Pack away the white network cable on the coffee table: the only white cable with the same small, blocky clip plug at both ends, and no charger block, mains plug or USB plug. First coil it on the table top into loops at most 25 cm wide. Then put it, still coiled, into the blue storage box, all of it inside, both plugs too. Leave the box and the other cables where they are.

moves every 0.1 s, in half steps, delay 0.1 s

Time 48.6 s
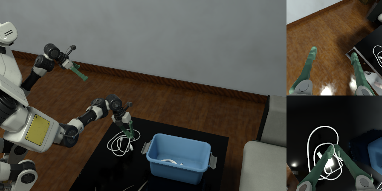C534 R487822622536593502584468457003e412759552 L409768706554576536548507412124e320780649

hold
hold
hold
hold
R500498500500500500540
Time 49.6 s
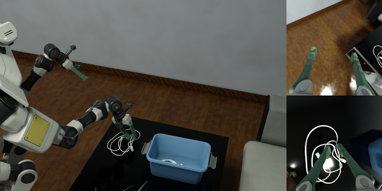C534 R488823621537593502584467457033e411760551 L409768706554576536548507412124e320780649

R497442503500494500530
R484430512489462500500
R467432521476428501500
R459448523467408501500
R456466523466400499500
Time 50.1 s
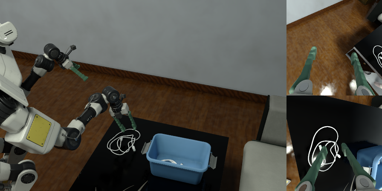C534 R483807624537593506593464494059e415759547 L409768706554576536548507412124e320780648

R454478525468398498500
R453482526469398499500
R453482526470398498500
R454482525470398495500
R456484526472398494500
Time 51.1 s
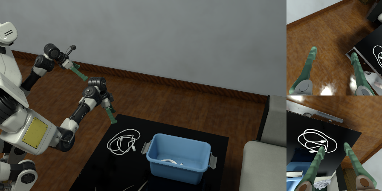C534 R461797636528595515480490598070e407763550 L409768706554576536548507412124e320780649

R500500500500500500500
hold
R500500500500504500536
R502502493506520506500
R503504483511542512500
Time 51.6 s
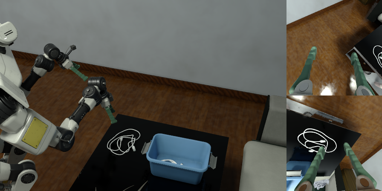C534 R461797636528595515482490598070e407763550 L409768706554576536548507412124e320780649

R503506475517564517500
R503506469519580520500
R505508465519586523500
R506510466518588522500
R506510466515588521500
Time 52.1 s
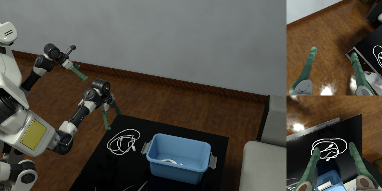C534 R462799628520597514550477584106e405765547 L409768706554576536548507412124e320780649

R505510465514588523500e497506491
R505510465512590521500e499506493
R505512468510590521500
R506516466510590521500
R505524468508586520500
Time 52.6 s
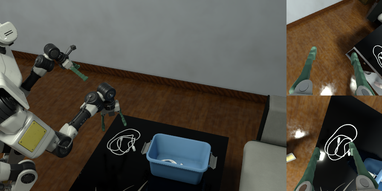C534 R463802619511599513598488513106e405766545 L409768706554576536548507412124e320781649

R503550472504574518500
R503572477501556513500
R502578487500530506500
R499572496
R500558500
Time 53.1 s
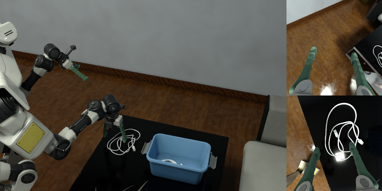C534 R464818613505599512593500463106e403768543 L409768706554576536548507412124e320781649

R500544500500500500500
R500530500
R500518500
R500508500
hold
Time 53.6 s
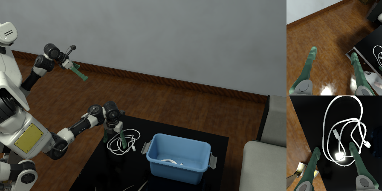C534 R464827613505599512593500463106e399769545 L409768706554576536548507412124e320781649

hold
R500506500500500500490
R500506500500500500490
R500506500500500500490
R500506500500500500490
R500506500500500500460
R500508500500500500490
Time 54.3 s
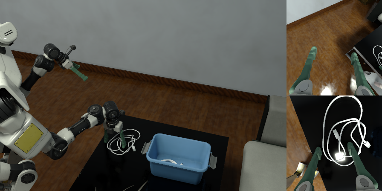C534 R464826613505599512593500462093e399769545 L409768706554576536548507412124e320781649

R501508499501500499460
R504508496501500499460
R503510497500500500460
R501510499500498500460
R497510500500498500460
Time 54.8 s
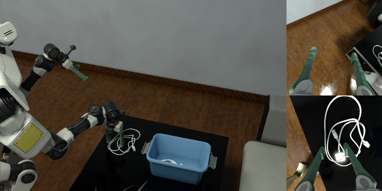C534 R464826613505599513593500462061e399769545 L409768706554576536548507412124e320781649

R497510500500500500490
R497508500500500500490
R500508500500500500490
R497508500499500501490
R493510501499500501490
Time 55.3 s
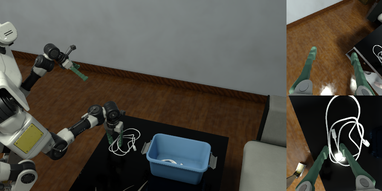C534 R465826613505599512593500463038e399769545 L409768706554576536548507412124e320781649

R497508500500500500490
R500508500500500500490
R500508500500500500490
R503506497501500499490
R503506497501500499490
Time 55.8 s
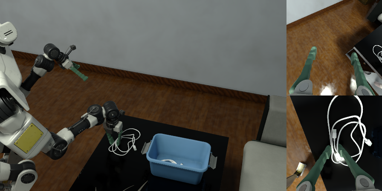C534 R464827613505599512593500463018e399769545 L409768706554576536548507412124e320781649

R503504497500500500493
R501504499500500500494
hold
hold
hold
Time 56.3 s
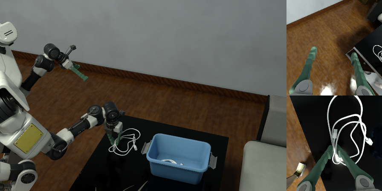C534 R464827613505599513593500463005e399769545 L409768706554576536548507412124e320781649

hold
R500502500500500500490
hold
hold
R503492500
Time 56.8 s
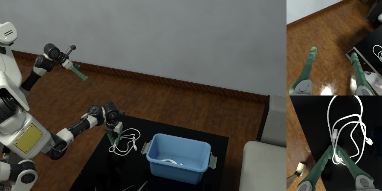C534 R464827613505599512593500463004e399769545 L409768706554576536548507412124e320781649

R507472502
R511442503
R515416505
R518402505501500499500
R518396505506500494500
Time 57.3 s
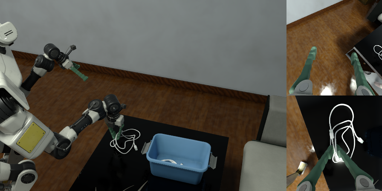C534 R467813614506599513593499462004e403768544 L409768706554576536548507412124e320781649

R514408503507500493500
R511432503507500493500
R508458503506500494500
R503482500
R501496499
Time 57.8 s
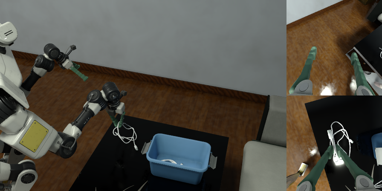C534 R470794615511597519593496462004e410765542 L409768706554576536548507412124e320781649

hold
hold
hold
hold
hold
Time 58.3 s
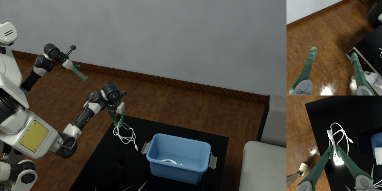C534 R470794614511598519593497462004e411765542 L409768706554576536548507412124e320781649

hold
hold
hold
hold
hold
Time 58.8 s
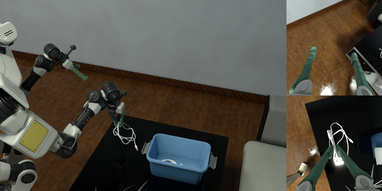C534 R470794614511598519593497462004e411765542 L409768706554576536548507412124e320781649

R500484500501502496500
R503462500504502490500
R504432501510500485500
R507410502516500479500e512502478
R507402502516502476500
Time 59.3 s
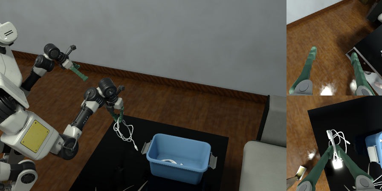C534 R471783615520595524592490462004e413765539 L409768706554576536548507412124e320781649

R506402500516502476500
R507400502516500476500
R508400500516500476500
R510400502517502478500
R511402500516502479500
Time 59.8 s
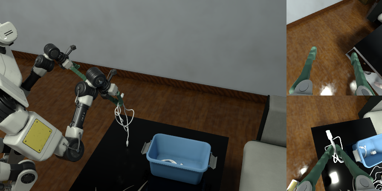C534 R473756615541583538587476458004e420763533 L409768706554576536548507412124e320780648

R516402499514502480500
R517402497514502480500
R518402499513502482500
R521402499512504483500
R524402496512504486500
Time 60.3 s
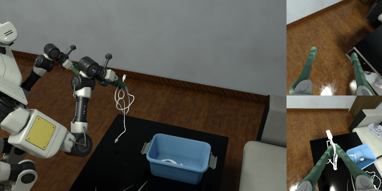C534 R477729614556568548581467452004e430755532 L409768706554576536548507412124e320780649

R526404495512502489500
R528404495510502490500
R531404495510504490500
R531404495512504489500
R528410495510504490500
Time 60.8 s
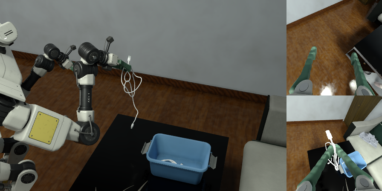C534 R485702613563557552577465447004e438743538 L409768706554576536548507412124e320780649

R521432496507504493500
R511460497504502493500
R507484499
hold
hold
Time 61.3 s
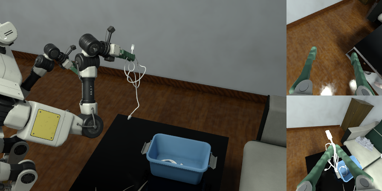C534 R489689612567551554574463444004e442735542 L409768706554576536548507412124e320780649

hold
hold
hold
hold
hold
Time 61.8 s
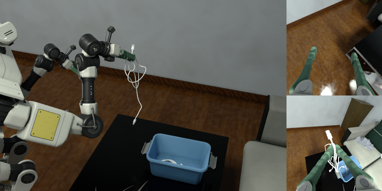C534 R489690612567551554574463444004e442735542 L409768706554576536548507412124e320780649

hold
hold
hold
hold
hold
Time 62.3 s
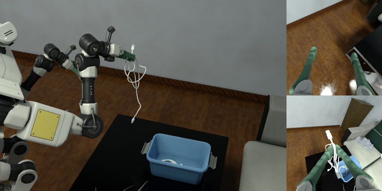C534 R489690612567551554574463444004e442735542 L409768706554576536548507412124e320780649

hold
hold
hold
hold
hold
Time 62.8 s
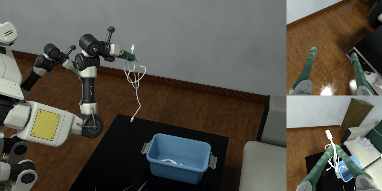C534 R489690613567551554574463444004e442735542 L409768706554576536548507412124e320780649

hold
hold
hold
hold
hold
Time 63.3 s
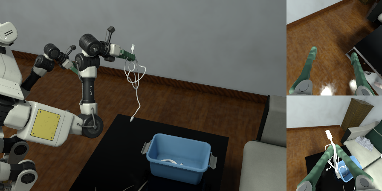C534 R489690613567551554574463444004e442735542 L409768706554576536548507412124e320780649

hold
hold
hold
hold
hold
R510498490500502500500
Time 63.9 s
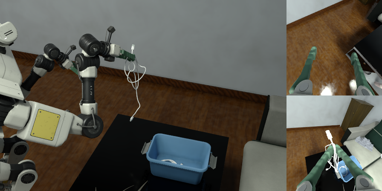C534 R489690613567551554574463444004e442735542 L409768706554576536548507412124e320780649

R522500479
R540500464497502500500
R557500453497504500500
R566500445496504499500
R566502442496506499500
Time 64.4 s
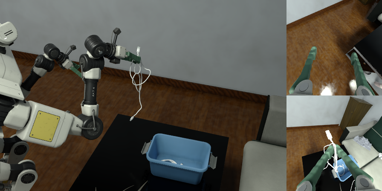C534 R497689605567552553573463443004e442736541 L409768706554576536548507412124e320780649

R566502442496506499500
R567500443496506499500
R566500445496504499500
R565500443496504499500
R565500443496506499500
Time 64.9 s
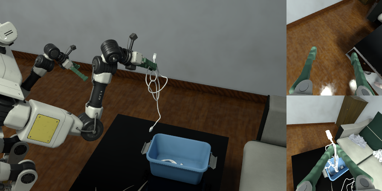C534 R516690590569554549571461442004e443735540 L409768706554576536548507412124e320780649

R566500445494506497500
R565500443
R565500443497506497500
R565500443496506499500
R566500445496506499500
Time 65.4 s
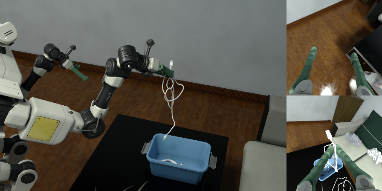C534 R534690575571555545569458441004e446731540 L409768706554576536548507412124e320780649

R566500445496504499500
R562500446496504499500
R545500460497504497500
R526500478
R511500492
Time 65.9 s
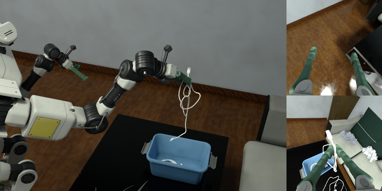C534 R550690561572556541567456441004e450723539 L409768706554576536548507412124e320780649

hold
R499500499
hold
R500500500
R500508500499500501500
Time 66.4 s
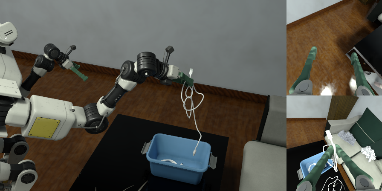C534 R551690560573555540567455440004e450723539 L409768706554576536548507412124e320780649

R499518499497500503500
R496536499497500503500
R496552499497500506500
R496560499496500507500
R494560497494500506500
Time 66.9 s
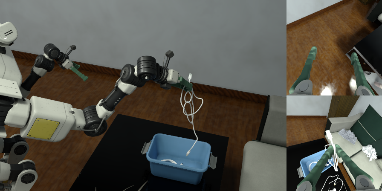C534 R551698559571558539568456441004e449727538 L409768706554576536548507412124e320780649

R494560497494498506500
R494560497496498507500
R496562499496500507500
R499562499496500507500
R503562500496500507500
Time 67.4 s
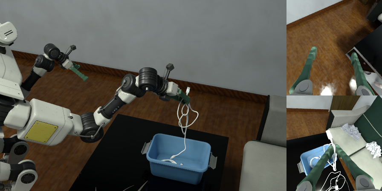C534 R549715559567564537571457444004e445735537 L409768706554576536548507412124e320780649

R506560500494500506500
R508560503494498506500
R513558504494498506500
R518558507496500507500
R524556507496500507500
